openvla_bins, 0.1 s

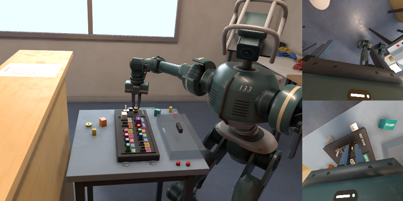R -74 24 1285, -6 91 41, 100 8 -3, 15. L 388 152 599, -6 91 41, -66 -35 66, 110. Base. Camera 620, 6 -91 -41

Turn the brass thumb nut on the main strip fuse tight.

128 127 128 130 97 114 34 128 128 128 128 128 128 255 128 128 128
